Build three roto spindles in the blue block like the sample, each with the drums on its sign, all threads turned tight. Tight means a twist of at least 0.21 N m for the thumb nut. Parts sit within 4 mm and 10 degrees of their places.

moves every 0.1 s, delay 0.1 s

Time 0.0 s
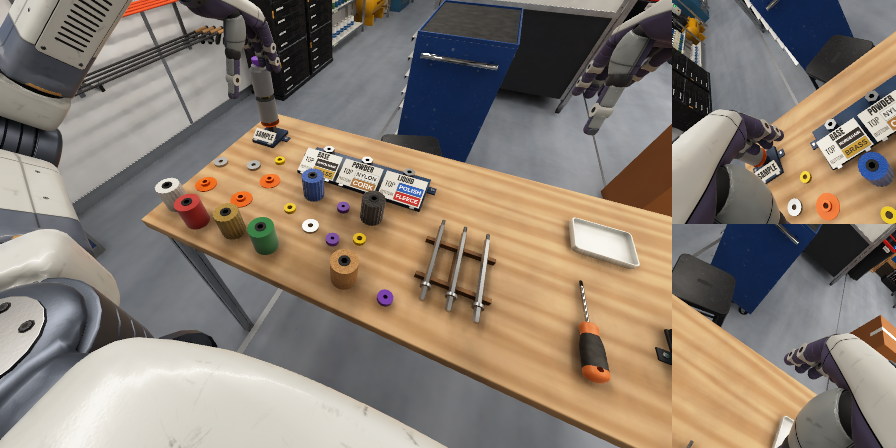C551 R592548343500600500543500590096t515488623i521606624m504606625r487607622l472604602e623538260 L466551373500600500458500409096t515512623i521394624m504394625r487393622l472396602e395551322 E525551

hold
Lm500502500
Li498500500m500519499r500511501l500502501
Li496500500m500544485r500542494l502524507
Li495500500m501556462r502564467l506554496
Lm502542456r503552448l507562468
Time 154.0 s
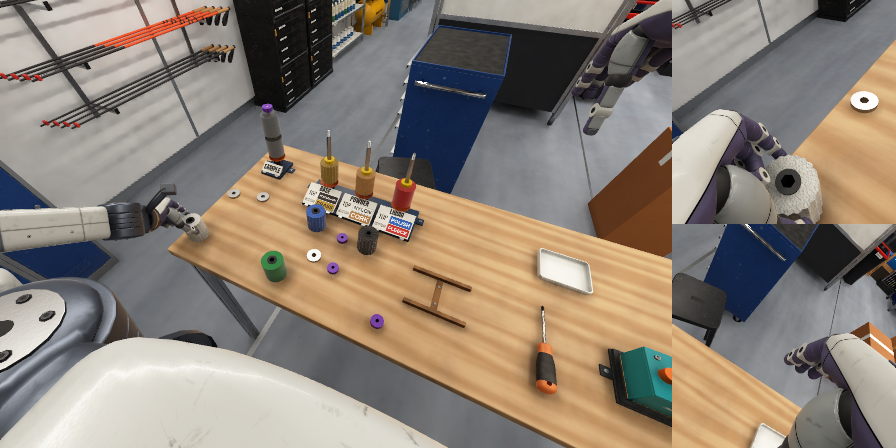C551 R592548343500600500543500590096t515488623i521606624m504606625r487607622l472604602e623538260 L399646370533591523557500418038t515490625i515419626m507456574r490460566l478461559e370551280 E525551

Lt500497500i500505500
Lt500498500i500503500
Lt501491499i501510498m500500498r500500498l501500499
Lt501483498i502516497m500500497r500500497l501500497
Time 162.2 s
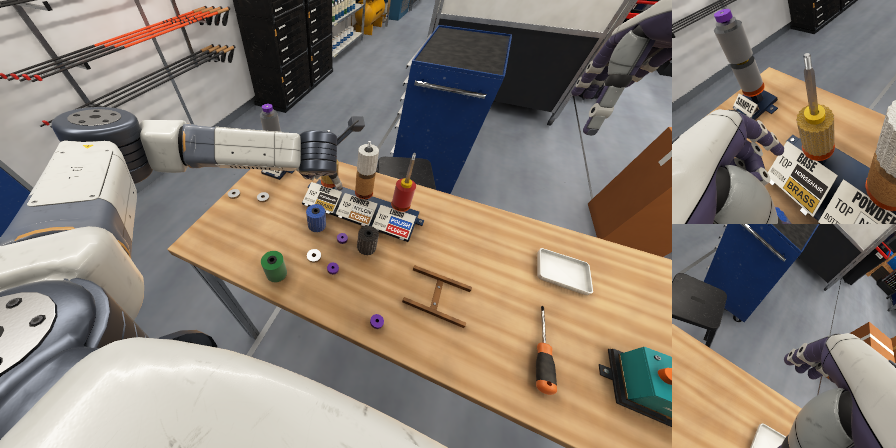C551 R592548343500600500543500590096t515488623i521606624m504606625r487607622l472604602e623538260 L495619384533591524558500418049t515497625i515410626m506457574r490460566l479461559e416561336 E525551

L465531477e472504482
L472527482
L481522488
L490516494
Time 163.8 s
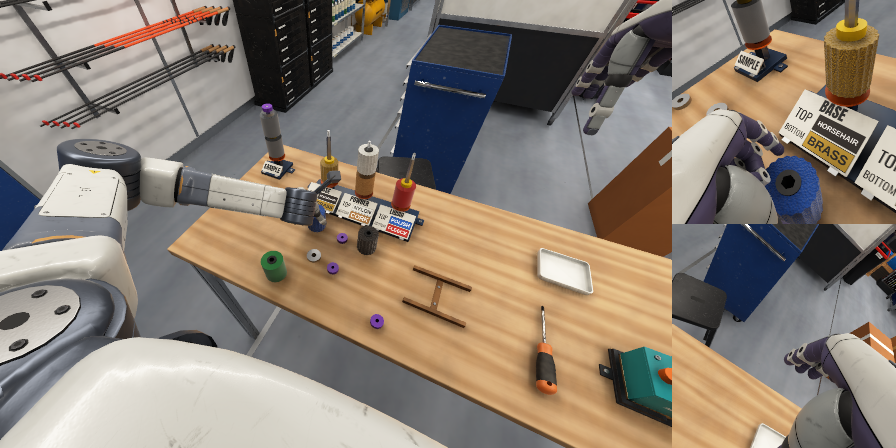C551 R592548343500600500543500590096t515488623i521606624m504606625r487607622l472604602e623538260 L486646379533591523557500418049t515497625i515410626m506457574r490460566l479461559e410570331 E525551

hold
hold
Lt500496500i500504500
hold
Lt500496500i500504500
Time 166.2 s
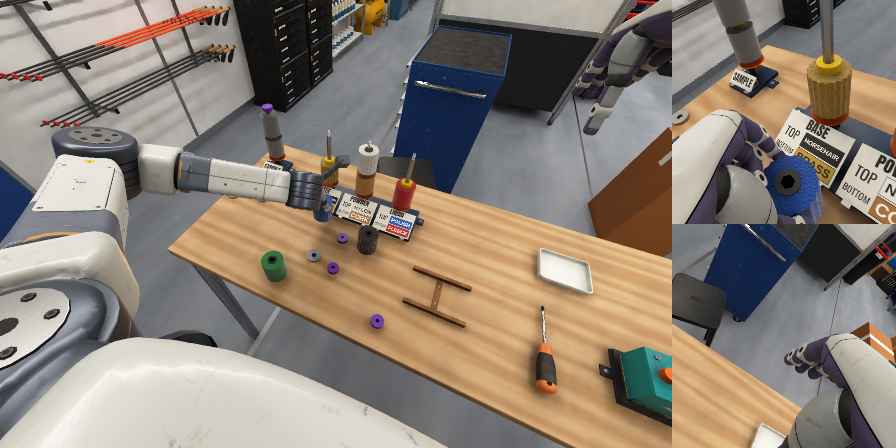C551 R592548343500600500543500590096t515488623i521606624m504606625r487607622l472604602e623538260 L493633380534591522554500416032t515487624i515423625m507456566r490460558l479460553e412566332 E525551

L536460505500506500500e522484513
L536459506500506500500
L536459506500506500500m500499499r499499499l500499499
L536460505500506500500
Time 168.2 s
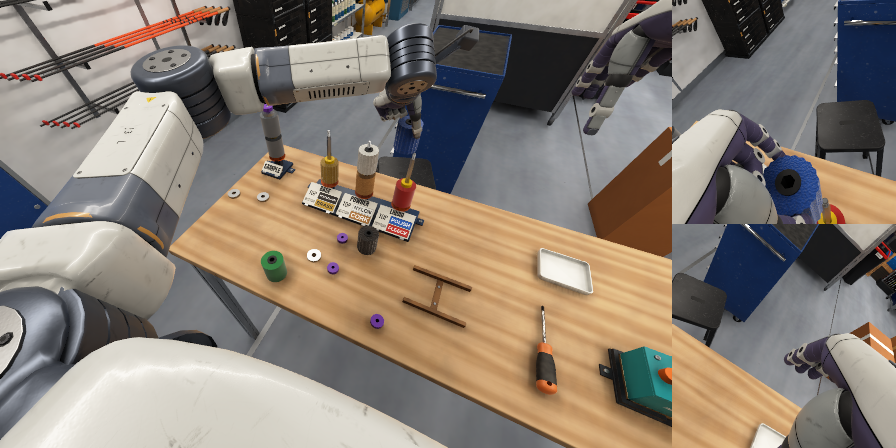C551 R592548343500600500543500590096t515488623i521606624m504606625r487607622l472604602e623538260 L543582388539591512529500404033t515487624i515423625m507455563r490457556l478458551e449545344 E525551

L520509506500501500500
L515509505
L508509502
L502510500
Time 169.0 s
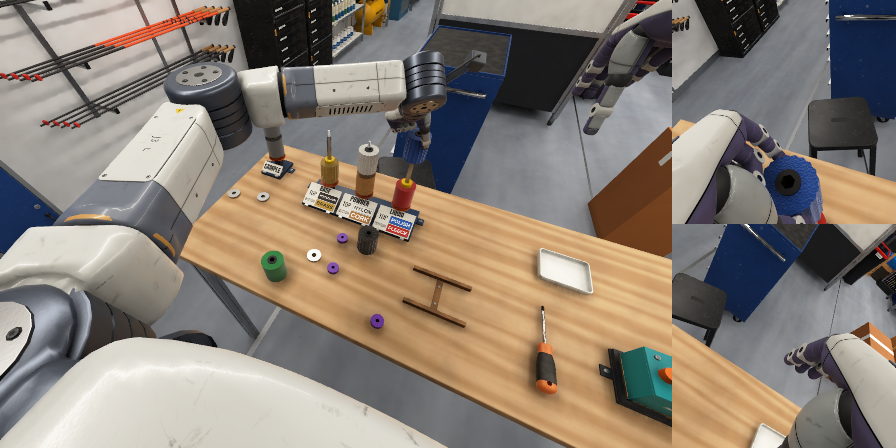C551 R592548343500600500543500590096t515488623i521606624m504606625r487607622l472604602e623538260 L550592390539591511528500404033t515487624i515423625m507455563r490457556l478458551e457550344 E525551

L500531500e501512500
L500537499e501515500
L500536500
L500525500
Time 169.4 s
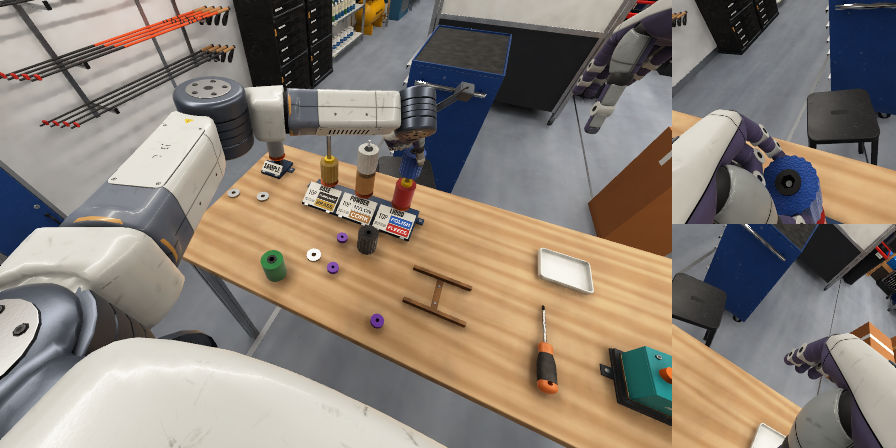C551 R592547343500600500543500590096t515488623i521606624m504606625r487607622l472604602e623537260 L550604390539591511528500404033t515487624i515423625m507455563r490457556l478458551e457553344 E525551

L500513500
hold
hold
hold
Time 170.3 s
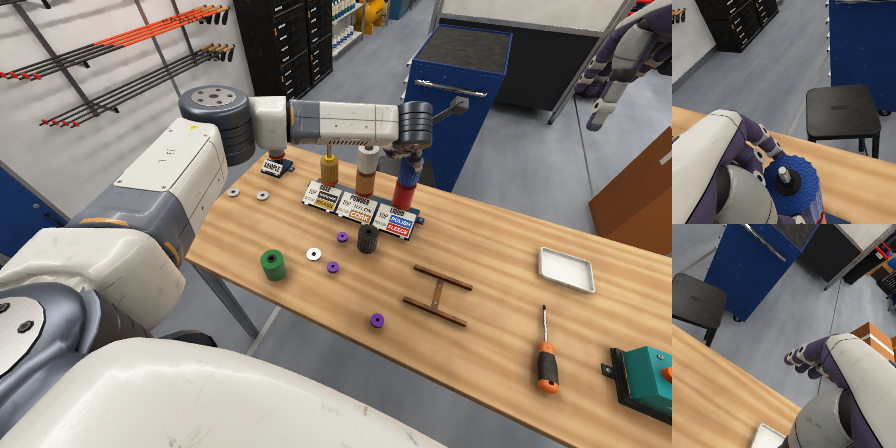C551 R592547343500600500543500590096t515488623i521606624m504606625r487607622l472604602e623537260 L550609390539591511528500404033t515487624i515422626m507455563r490457556l478458551e457557344 E525551

Lt500505500i500495500
Lt500511500i500488500m500501505r500502504l500502504
Lt500508500i500490500m500502507l500501503
Lt500504500m500502508r500502507l501502506
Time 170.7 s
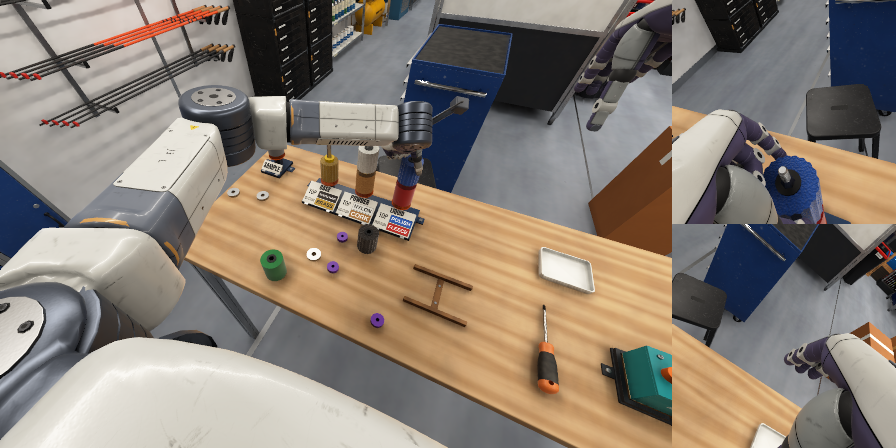C551 R592547343500600500543500590096t515488623i521606624m504606625r487607622l472604602e623537260 L550609390539591511528500404042t515493625i515416626m507456564r490457556l478458551e457557344 E525551

Li500499500m500500506l501500503
L499499500m500499504l500500503
L496497499m500499503r500500502l500500502
L488491497r500500502
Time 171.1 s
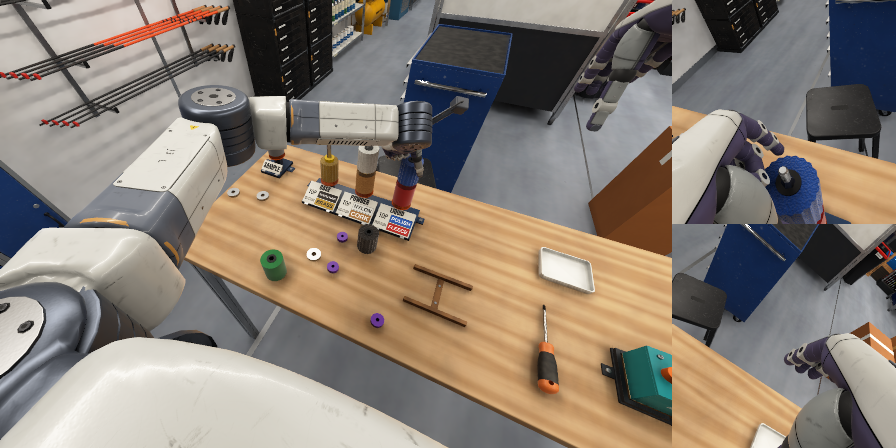C551 R592547343500600500543500590096t515488623i521606624m504606625r487607622l472604602e623537260 L550609390539591511528500404049t515497625i515410626m507457572r490459563l478460557e457557344 E525551

L480487494r500500502
L474489489l500500501
L472496483r500501501
L471511476e469503497
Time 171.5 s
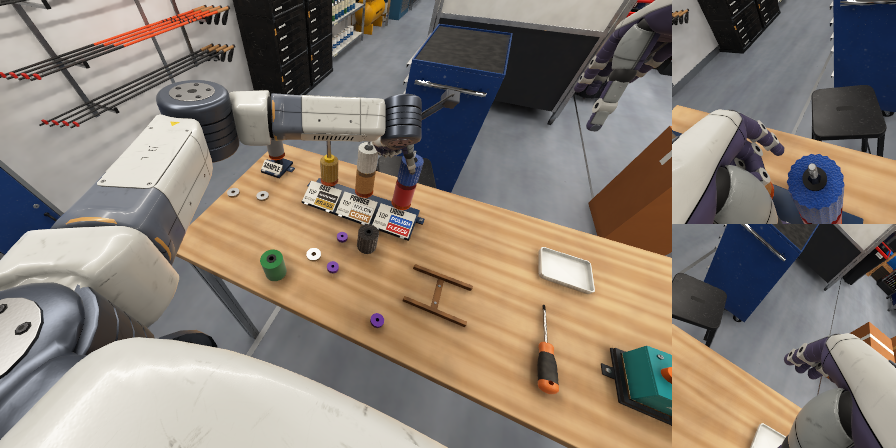C551 R592547343500600500543500590096t515488623i521606624m504606625r487607622l472604602e623537260 L543605387539591512528500404049t515497625i515410626m507457574r490459565l478460558e449555344 E525551

L471526469l501501501e472507496
L471534466
L472534465
L471534465
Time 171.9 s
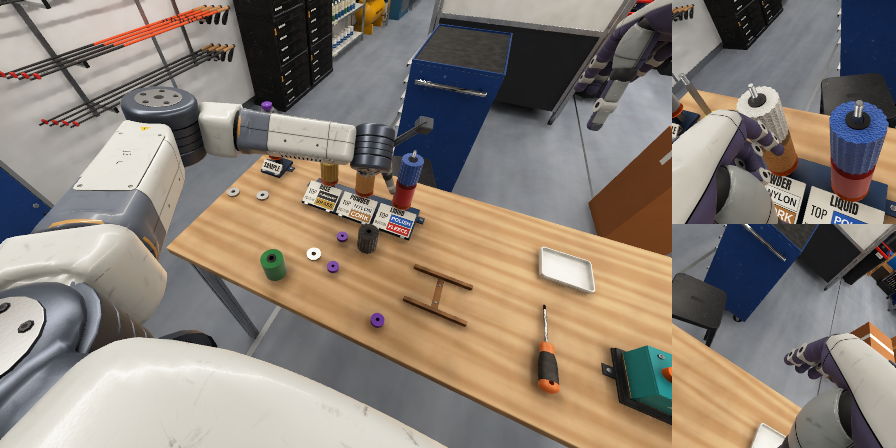C551 R592546343500600500543500590096t515488623i521606624m504606625r487607622l472604602e623537260 L530613375539591512528500404049t515497625i515410626m507457574r490460566l479461559e436558343 E525551

L471535465500499500500e478516492
L476532469
L481528475
L490520486
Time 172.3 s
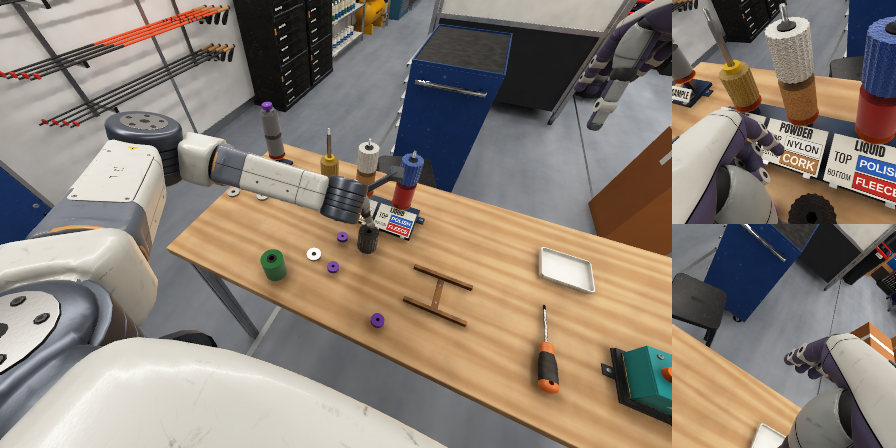C551 R592546343500600500543500590096t515488623i521606624m504606625r487607622l472604602e623537260 L519627361539591512529500404049t515497625i515410626m507457574r490460566l479461559e427565339 E525551

L498511495
L502505499
hold
L500500500
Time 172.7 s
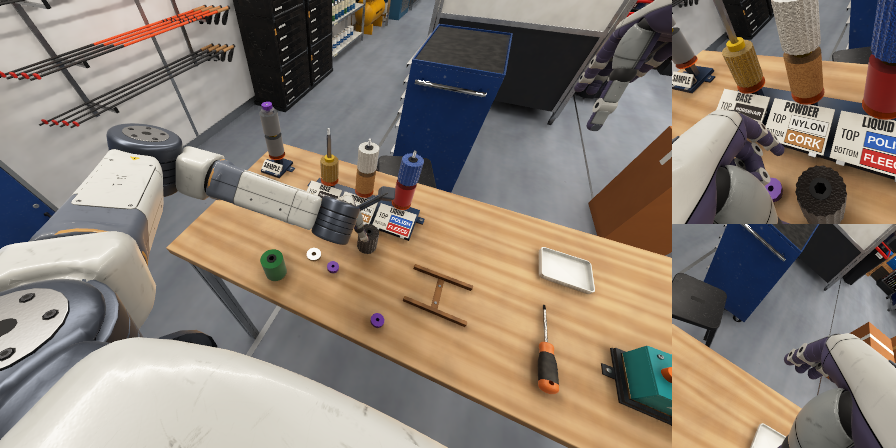C551 R592547343500600500543500590096t515488623i521606624m504606625r487607622l472604602e623537260 L516633357539591512529500404049t515497625i515410626m507457574r490460566l479461559e425569338 E525551

hold
L501501501
L506508502e507501501
L511516504e513505502
L513521504
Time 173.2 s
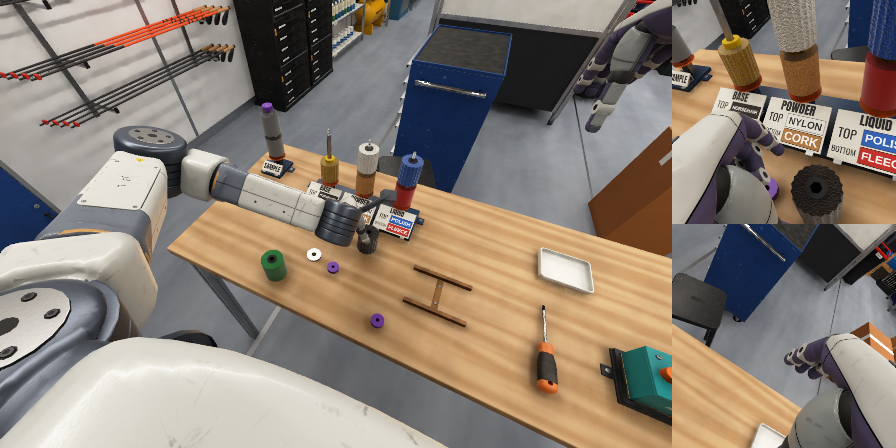C551 R592547343500600500543500590096t515488623i521606624m504606625r487607622l472604602e623537260 L517635357539591512529500404049t515497625i515410626m507457574r490460566l479461559e427570338 E525551

L513523504
L510517503
L505511502
L502505501
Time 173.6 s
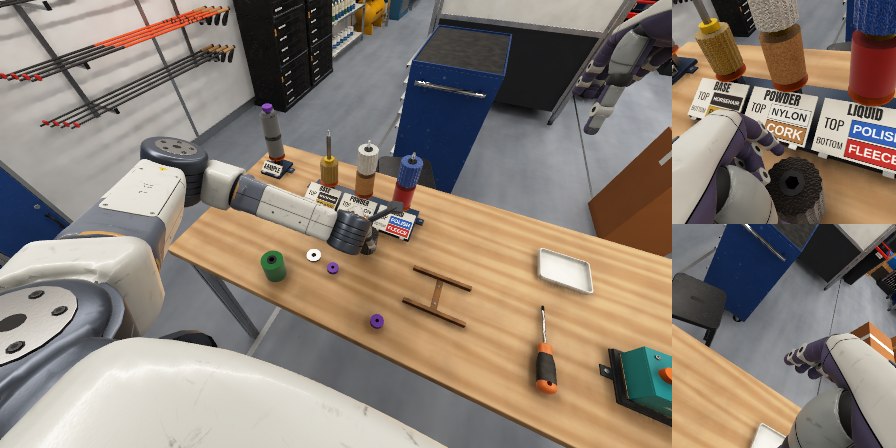C551 R592548343500600500543500590096t515488623i521606624m504606625r487607622l472604602e623538259 L522645359539591512529500404049t515497625i515410626m507457574r490460566l479461559e433575339 E525551

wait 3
Lt500496500i500504500
hold
hold
Lt500497500i500504500
Lt500497500i500504500
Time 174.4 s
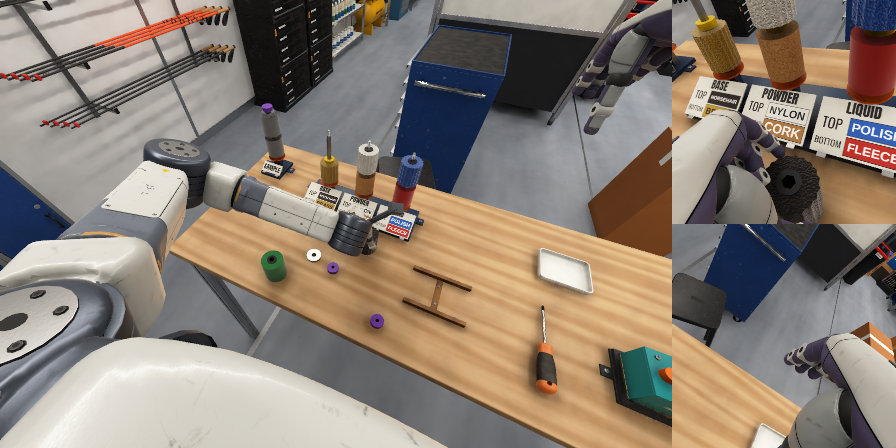C551 R592548343500600500543500590096t515488623i521606624m504606625r487607622l472604602e623538260 L523646359539591512529500404043t515493625i515414626m507457574r490460566l479461559e434576339 E525551

Lt500497500i500504500
Lt500497500i500504500
Lt500497500i500504500
Lt500497500i500505500
Lt500497500i500505500
Li500503500
Lt501490499i501510499m500500498r500499498l500500498
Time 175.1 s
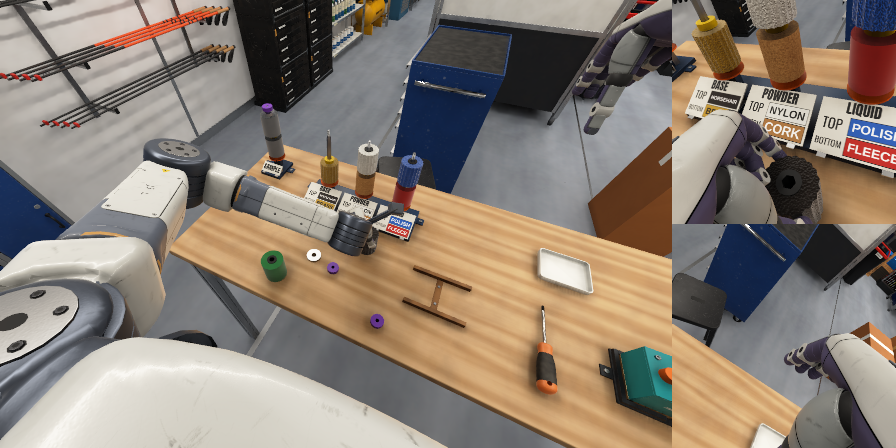C551 R592548343500600500543500590096t515488623i521606624m504606625r487607622l472604602e623538260 L523646359539591512529500404035t514489625i515421626m507457574r490460566l479461559e434576339 E525551

Lt502483498i502516497m500500497r500500497
Lt502481497i502518496m500500497l501500497
L500498500t502480497i502521496m500500497r500500497
L500495500i502520496m500500497r500500497l501499497
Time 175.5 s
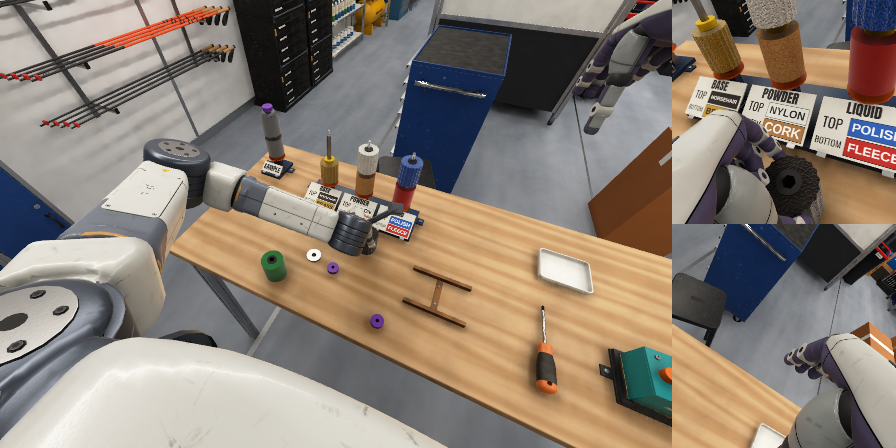C551 R592548343500600500543500590096t515488623i521606624m504606625r487607622l472604602e623538260 L523646359539591512529500404033t515487624i515423625m507457571r490460563l479461557e434576339 E525551

L498487503m500500497
L494477508500499500500t501480497m500500497r500500497l500500498e492484502
L488468516500497500500m500500497l500500498e487477502
L482462524500495500500
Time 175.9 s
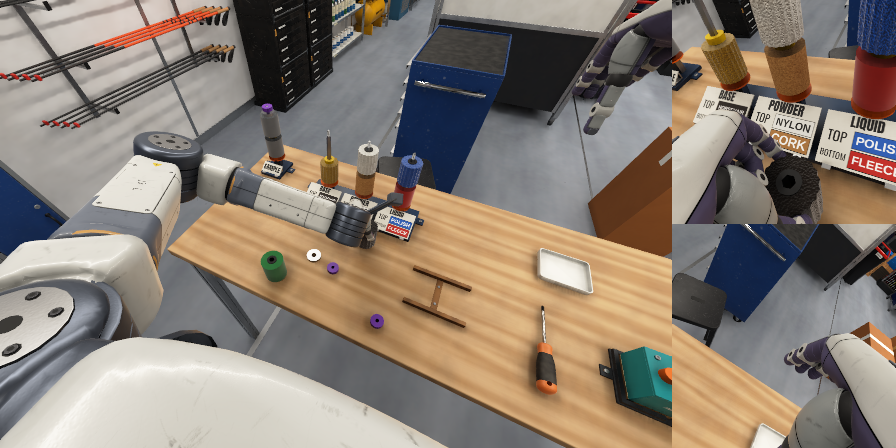C551 R592548343500600500543500590096t515488623i521606624m504606625r487607622l472604602e623538260 L521639362539591513530500405033t515487624i515423625m507456567r490460560l479460554e432573339 E525551

L478460530500494500500t502480497m500500497r500499498l500499498
L476460533500494500500
L476461533500494500500
L476461533500493500500m500499498r500499499l500499499e484477496
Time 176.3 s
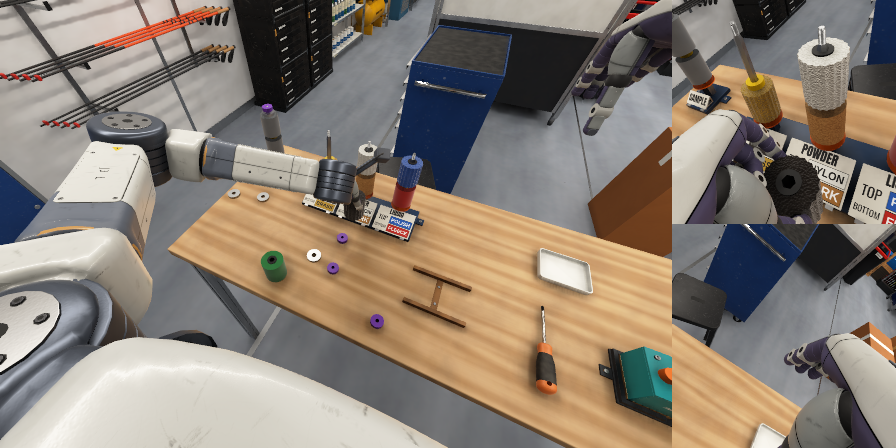C551 R592548343500600500543500590096t515488623i521606624m504606625r487607622l472604602e623538260 L512622375538591516538500408033t514487624i515423625m507456564r490459558l479459552e423564338 E525551

L476460534500493500500
L476460534500493500500
L476460533500494500500m500499500r499499499
L476460533500494500500
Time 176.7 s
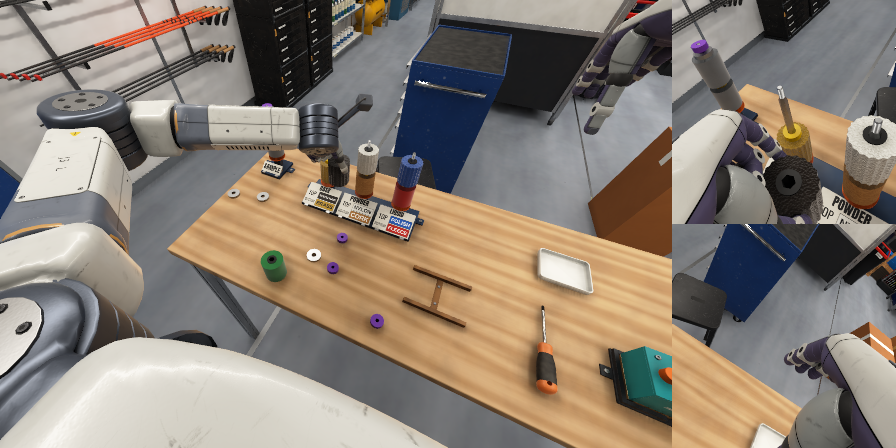C551 R592548343500600500543500590096t515488623i521606624m504606625r487607622l472604602e623538260 L501605389536591519547500412033t514487624i515423625m507455563r490459557l478459551e416555336 E525551

L476460533500493500500
L477461533500493501500e499484499
L480464531500494501500e501485500
L486471526501495500500e503490501
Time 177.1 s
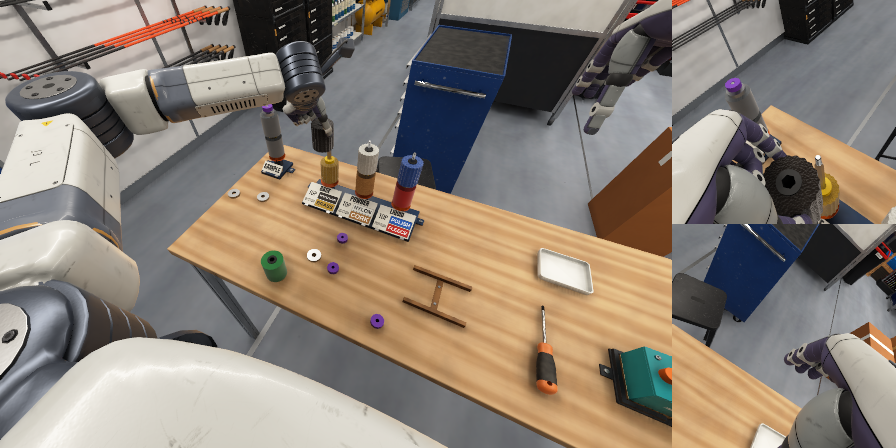C551 R592548343500600500543500590096t515488623i521606624m504606625r487607622l472604602e623538260 L491588403534591522555500417034t514487624i515423625m507455563r490458556l478459551e414549335 E525551

L493481519e505493502
L499490511
L501497505500499500500
hold
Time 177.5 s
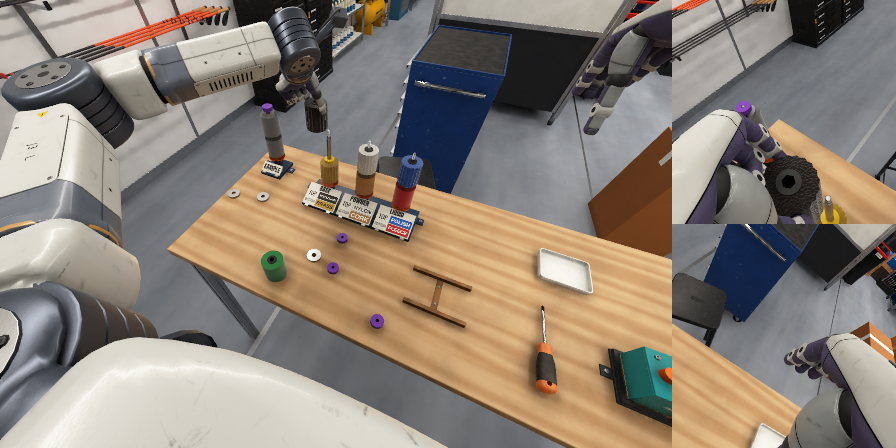C551 R592548343500600500543500590096t515488623i521606624m504606625r487607622l472604602e623538260 L489582410533591524558500419034t514487624i515423625m507455563r490458556l478459551e415546335 E525551

hold
hold
hold
L505502503500499500500
L511504507500497500500
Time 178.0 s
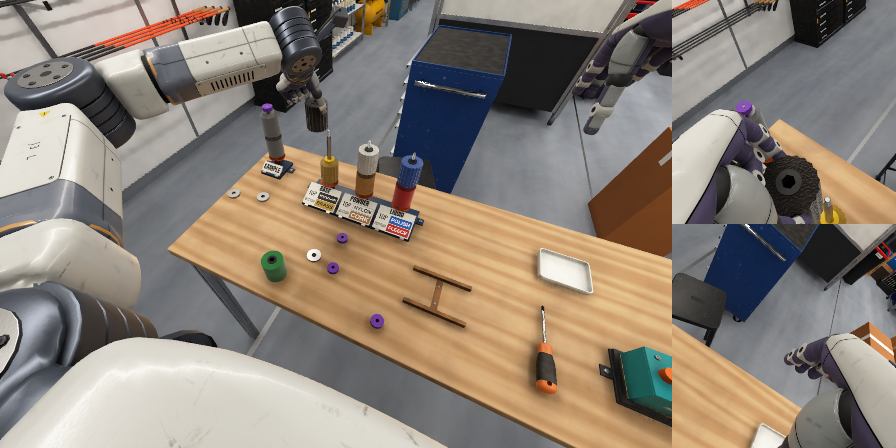C551 R592548343500600500543500590096t515488623i521606624m504606625r487607622l472604602e623538260 L489582411533591524559500419034t514487624i515423625m507455563r490458556l478459551e416546336 E525551

L516507510500495500500
L517508512500495500500
L512509509500497500500
L506509504
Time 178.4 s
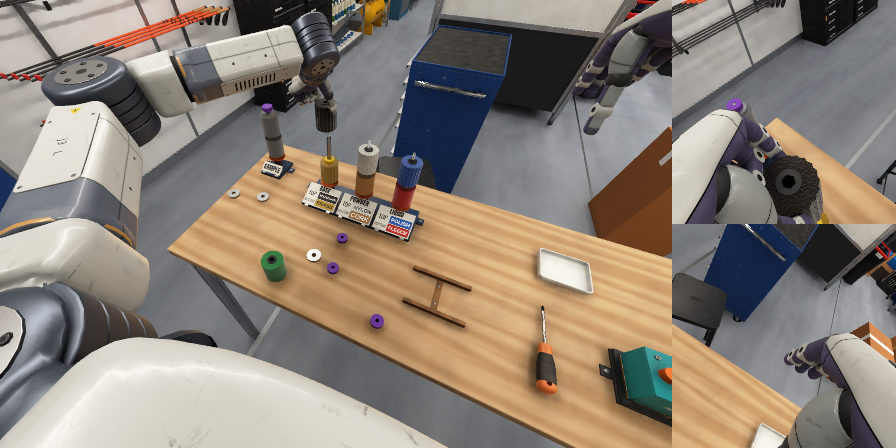C551 R592548343500600500543500590096t515488623i521606624m504606625r487607622l472604602e623538260 L495585415532591526564500423034t514487624i515423625m507455563r490458556l478459551e423546339 E525551

L501510501
L500512500
L500515500
L500517500
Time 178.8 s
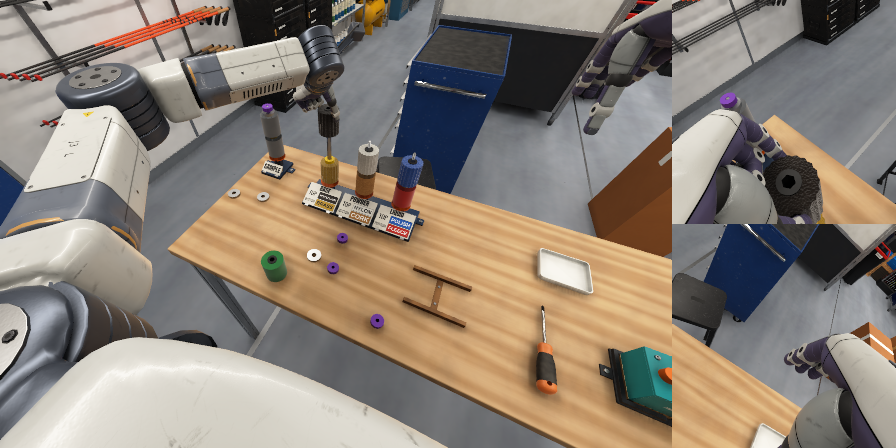C551 R592548343500600500543500590096t515488623i521606624m504606625r487607622l472604602e623538260 L496590416532591526564500423034t515487624i515423625m507455563r490458556l478459551e426548340 E525551

L500524500
L500532500e500511500
L500537500e501511500
L500536500e503511501
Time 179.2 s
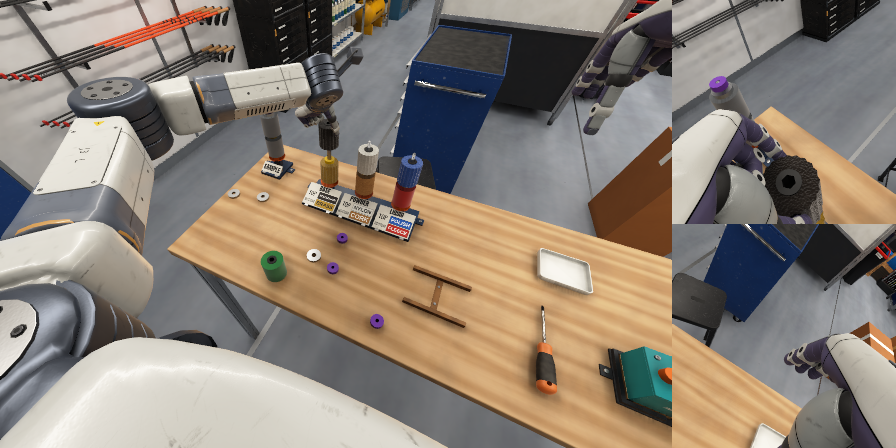C551 R592548343500600500543500590096t515488623i521606624m504606625r487607622l472604602e623538260 L496601416532591526564500423034t514487624i515423625m507455563r490458556l478459551e426553340 E525551

L500525499
L500512500
L500503500
hold
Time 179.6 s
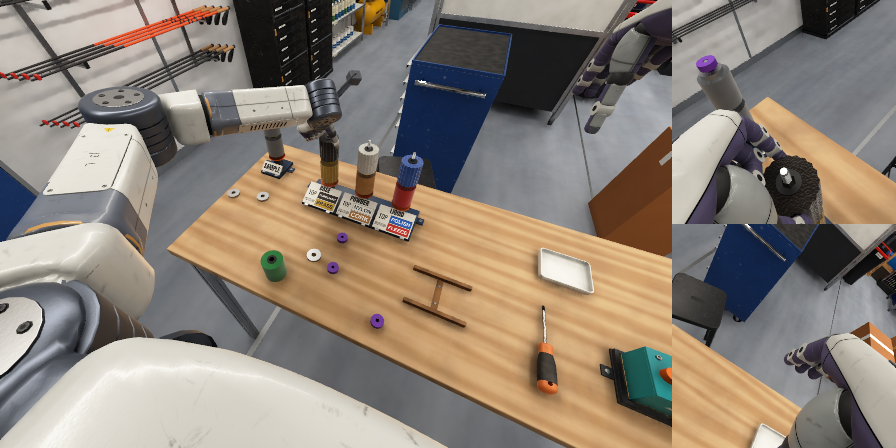C551 R592548343500600500543500590096t515488623i521606624m504606625r487607622l472604602e623538259 L496610416532591526564500423034t514487624i515423625m507455563r490458556l478459551e426556340 E525551

hold
hold
Lt503480497i501518497r500499499
L500500500t503485499i501513499
Lt502498502i500500502m500501503r500500501
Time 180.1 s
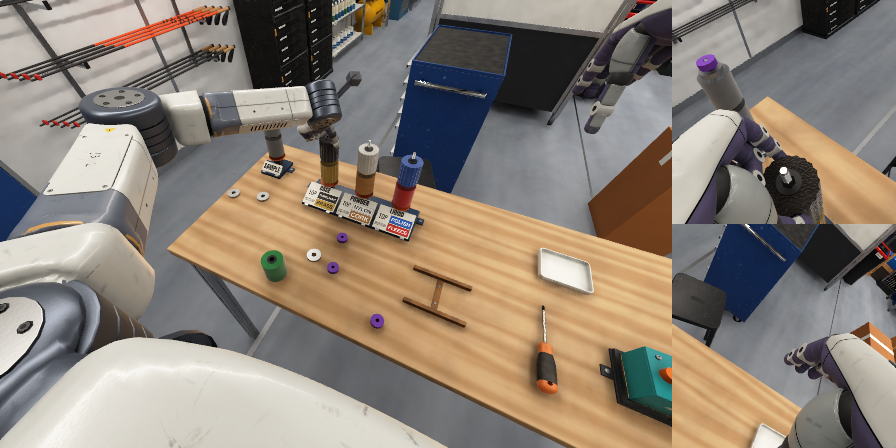C551 R592548343500600500543500590096t515488623i521606624m504606625r487607622l472604602e623538260 L496610416532591526564500423034t515487624i515423625m507455563r490458556l478459551e426556340 E525551

Lt500512501i500485501m500502507l500500501
Lt499524499i500474498m500500507r500501505l501501503
Lt499522498m500500506r500502506l500502504
Lt500515497i501487497m500500506r500501504l501502507
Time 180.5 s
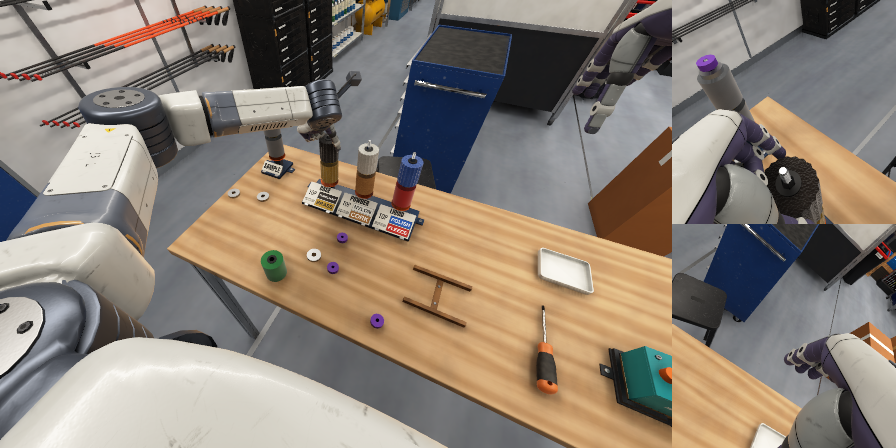C551 R592548343500600500543500590096t515488623i521606624m504606625r487607622l472604602e623538260 L496610416532591526564500423051t515498626i515408627m507456569r490458558l478459552e426556340 E525551

Lr500500502
Li500498499r500500502
Lr500500502
Lr500500502l500500501
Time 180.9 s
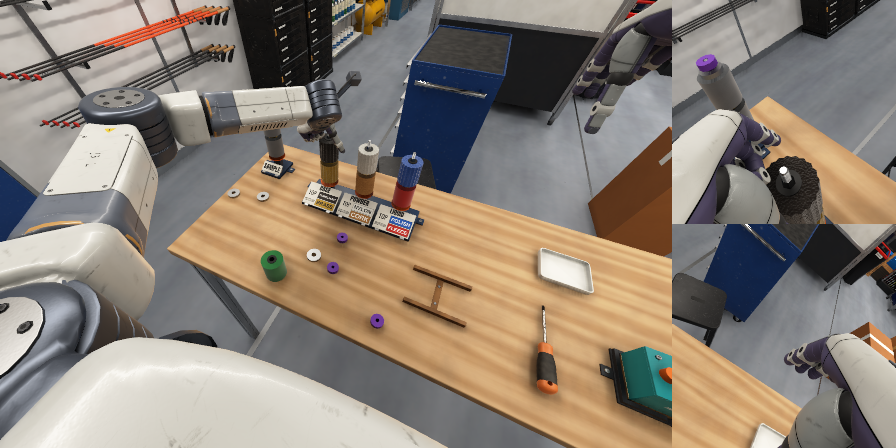C551 R592548343500600500543500590096t515488623i521606624m504606625r487607622l472604602e623538260 L496610416532591526564500423070t515512623i515398625m507456575r490459563l479461559e426556340 E525551

L498499499t500485501i500510500r500501503
L495495496t500484500i500511500
L489490491t500486498
L482486486t500491493i500510488
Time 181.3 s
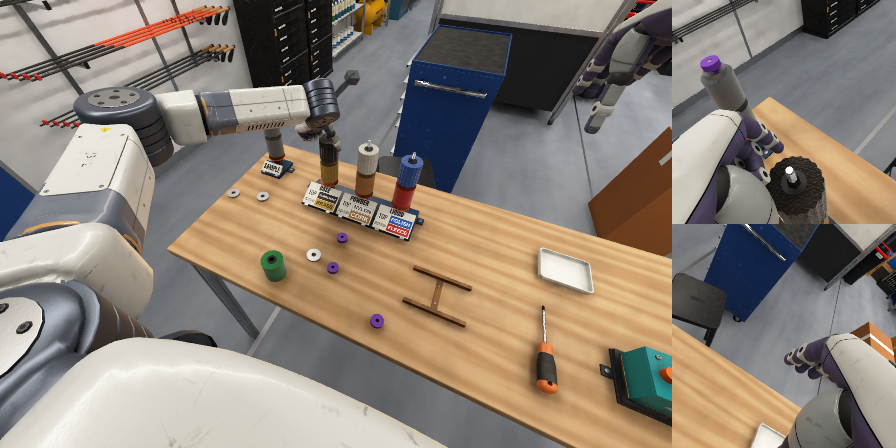C551 R592548343500600500543500590096t515488623i521606624m504606625r487607622l472604602e623538260 L495609415532591526564500423054t515501624i515407626m507456575r490460566l478461560e425555340 E525551

L474488485t500490486i500511484
L466499489499500501500t501490494i500506497m500500499r500499499
L459513494t500499498i500499498r500499500
L454523498499499501500t499499497i500500498e469502482
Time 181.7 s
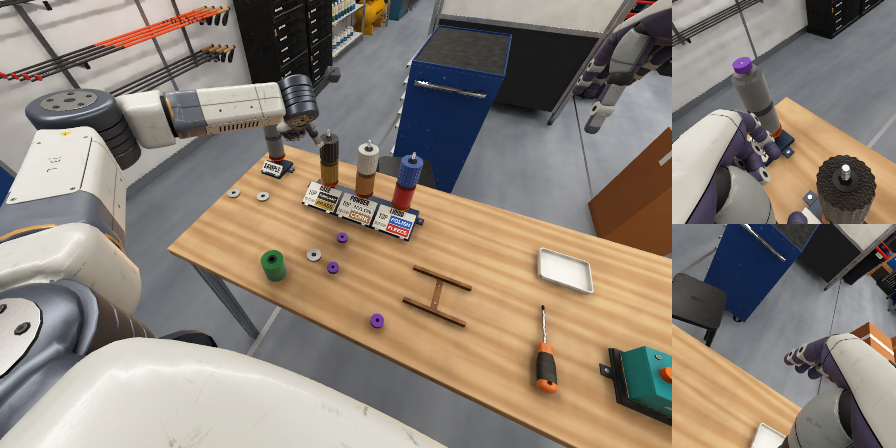C551 R592548343500600500543500590096t515488623i521606624m504606625r487607622l472604602e623538260 L482606409531592526564500423034t516486614i515418616m507456574r490460566l479461560e414554335 E525551

L451528499499499502500t500495495i501506495m500500499r500500499l500500499
L451529499498500502500t499500496i500501495m500500501r500501500l501500500
L451529499t500499500i500502499m499500500
L451528500499500501500t500496500i500505498m500500498r500500498l500500498
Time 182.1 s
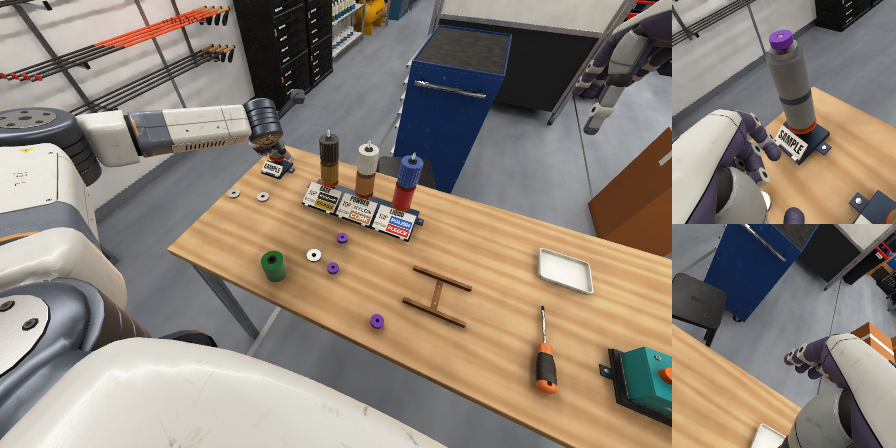C551 R592548343500600500543500590096t515488623i521606624m504606625r487607622l472604602e623538260 L462618408529593524564500423031t515485611i516421611m507456574r490460566l479461559e402556327 E525551

L450529500499500502500t500500501i500501500m499500500r500499500l499500500
L451529500499500502500t500497500i500503499m500500499r500499499l500500499
L451529500499499501500t500503498i499496500m500500502r500500501l501500501
L451528500499499501500r500500501l501500501
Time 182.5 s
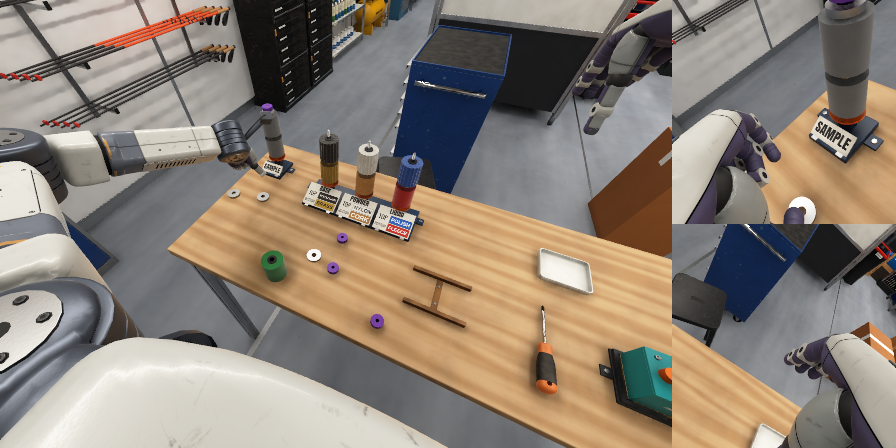C551 R592548343500600500543500590096t515488623i521606624m504606625r487607622l472604602e623538260 L441631408527594522564500423028t515483611i516424610m506456573r490459565l478461559e393559319 E525551

L451528500499500502500e490499489
L451528500499500502500i500498499
L455527500499499501500
L461526500499499501500
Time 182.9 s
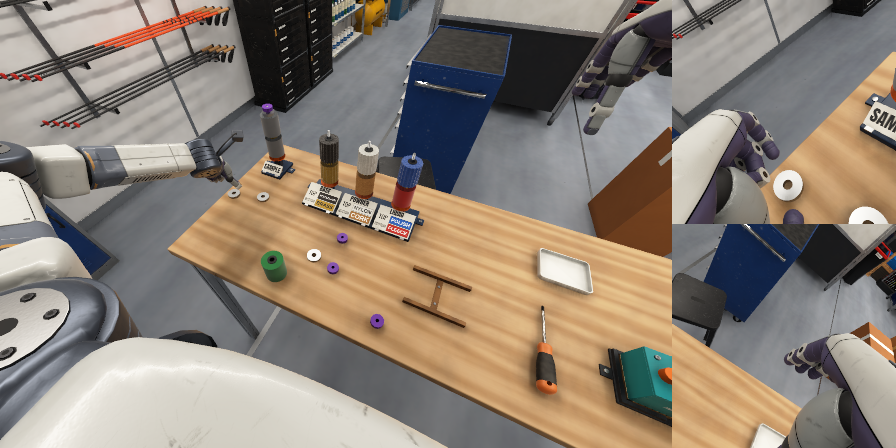C551 R592548343500600500543500590096t515488623i521606624m504606625r487607622l472604602e623538260 L419643408525595521565500424033t515486609i515420610m506456575r490460566l479461560e388559315 E525551

L474520501499500501500
L488513502
L497507502
hold
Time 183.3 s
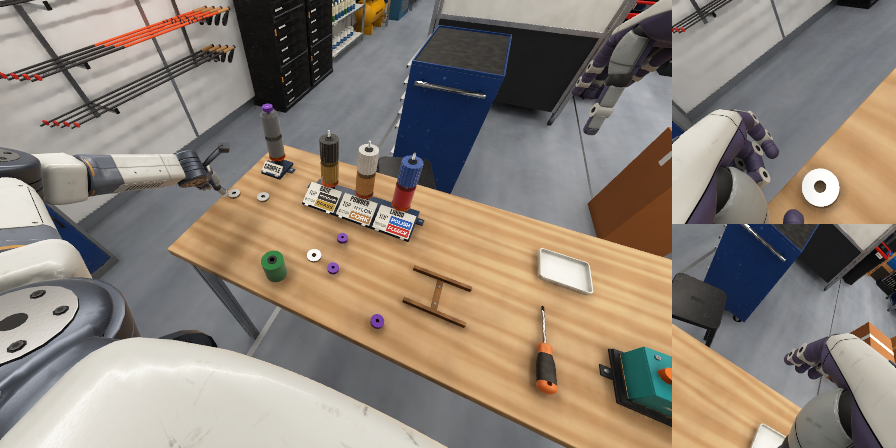C551 R592548343500600500543500590096t515488623i521606624m504606625r487607622l472604602e623538260 L410650409524595520565499424033t515486609i515420609m506456575r490460566l479461560e388561314 E525551

hold
hold
L503504502
L506510505
L510517509
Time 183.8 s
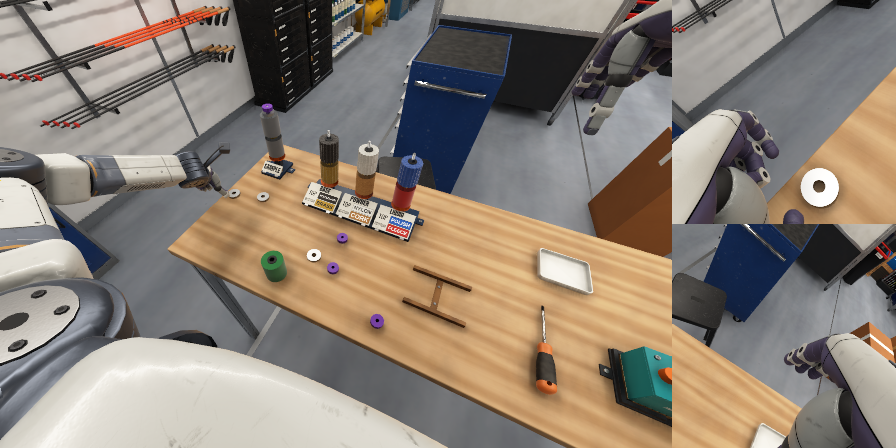C551 R592548343500600500543500590096t515488623i521606624m504606625r487607622l472604602e623538260 L410651409524595520565500424033t515486609i515420609m506456575r490460566l479461560e389562315 E525551

L512521510
L510520508
L506516505
L503510503
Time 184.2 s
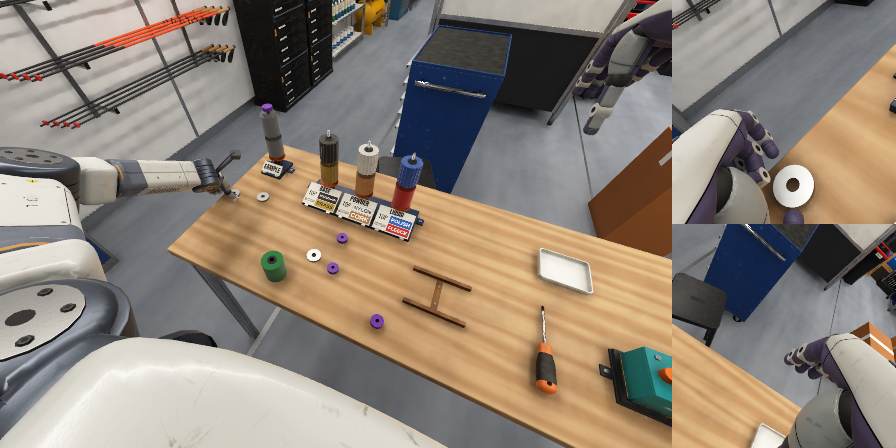C551 R592548343500600500543500590096t515488623i521606624m504606625r487607622l472604602e623538259 L414659413524595520565499424033t515486609i515420609m506456575r490460566l479461560e395567320 E525551

L502506501
L501503500
hold
Lt500501500
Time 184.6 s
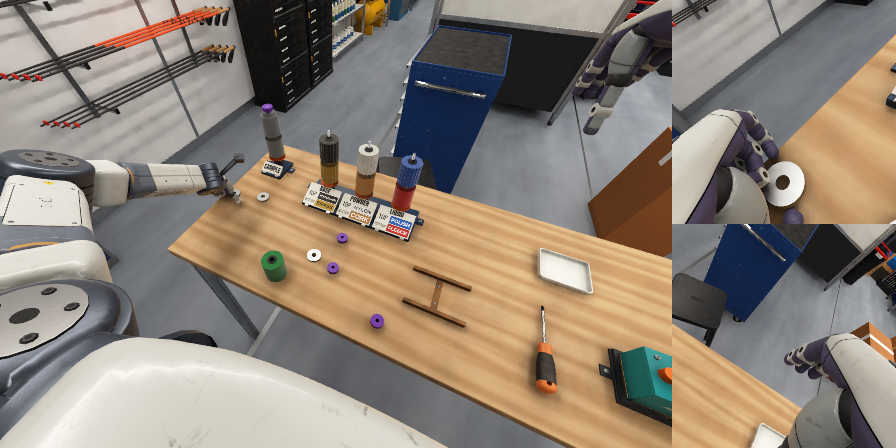C551 R592548343500600500543500590096t515488623i521606624m504606625r487607622l472604602e623538260 L415662414524595520565500424032t515485609i515420609m506456575r490460566l479461560e397569322 E525551

hold
Lt501496498i501505498
Lt501495498
Li501505499
Lt501495500i501505500
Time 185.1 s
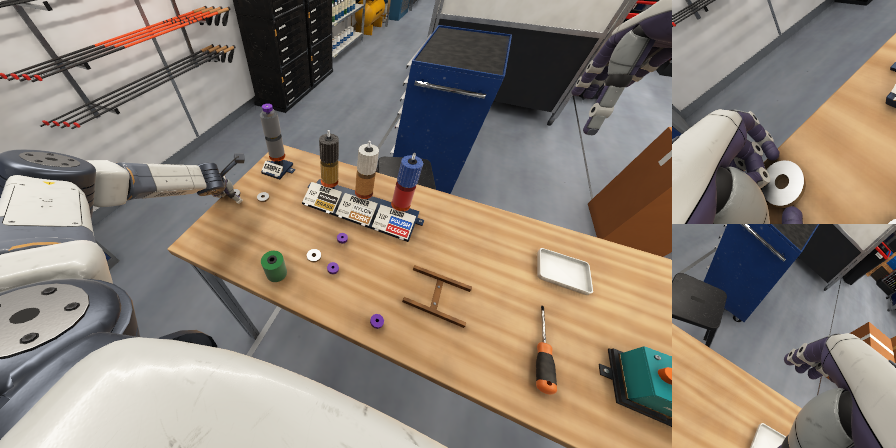C551 R592548343500600500543500590096t515488623i521606624m504606625r487607622l472604602e623538260 L415662414524595520565500424028t516483607i516424608m506456575r490460566l479461560e397569322 E525551

Lt500496500i500505500
L500500500i500505500
Li500502500
Lt500501499i500502499m500500499
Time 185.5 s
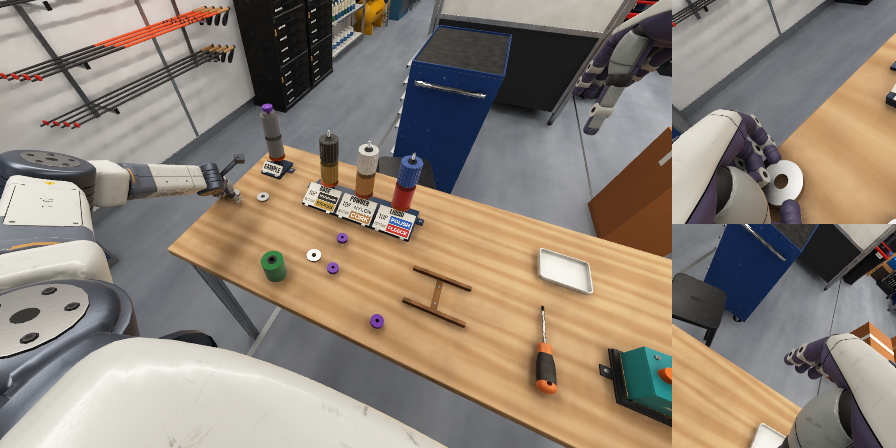C551 R592548343500600500543500590096t515488623i521606624m504606625r487607622l472604602e623538260 L415663414524595520565500424021t516478607i517429608m506456575r490460566l479461560e397569322 E525551

Lt500498499i500504498m500500497r500500498l500500498
Lt501496499i501506498r500500497
L500499500i501505498m500500497l501500497
L500497500t501494499i501506499m500500497r500500497
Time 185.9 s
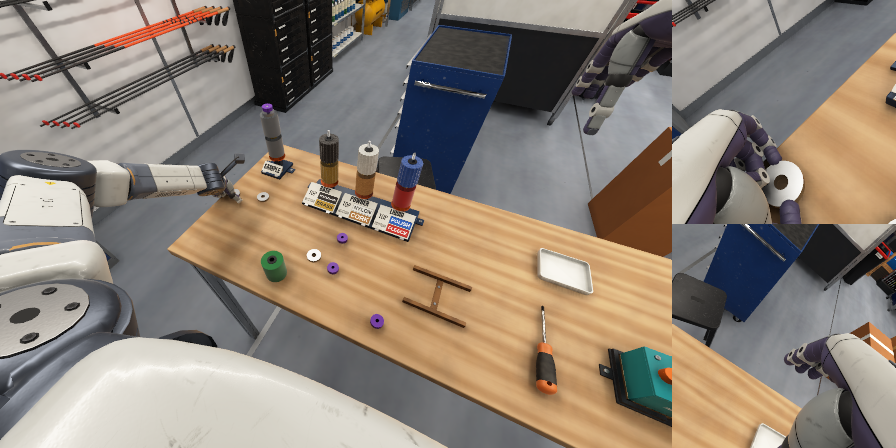C551 R592548343500600500543500590096t515488623i521606624m504606625r487607622l472604602e623538260 L415663414524595520565500424020t516478606i517430607m506456572r490460565l479461558e397569322 E525551

L501492500t500493498m500500497r500500497l501499497
L507483500m500500497e496490499
L515474500i501507498m500500497r500500497l500500498e496487500
L527468499m500500497l500500498
